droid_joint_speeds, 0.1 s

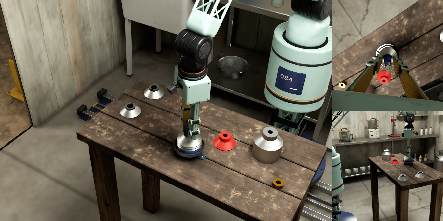R joints 11 40 102 0 38 28, 790 -145 109, 0 0 -100, -63 -78 0, 41. Torso joints 157. Camera 1777 396 1124, -65 -42 -64, -54 84 0

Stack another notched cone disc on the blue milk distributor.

[0.00, 0.00, 0.00, 0.01, -0.01, -0.01, 0.69, 0.000]
